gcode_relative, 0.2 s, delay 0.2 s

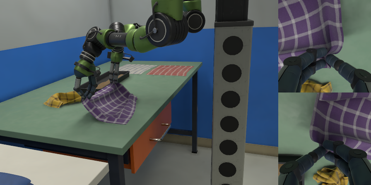R 408 -133 898, 16 14 -98, -19 98 10, 0, tips 0 -6 145, 12 6 147, -12 6 147. L 443 97 891, 11 -12 -99, 50 87 -5, 0, tips 0 11 145, 12 -4 147, -12 -4 146. Base. Camera -69 1060 1204, 27 -92 -28, -96 -27 -5

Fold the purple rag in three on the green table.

T1 G91 G1 X11.1 Y1.0 Z27.1 A0.0 B-3.2 C1.0 S0.0
T2 G91 G1 X9.5 Y0.6 Z27.0 A-1.5 B-2.7 C0.3 S0.5
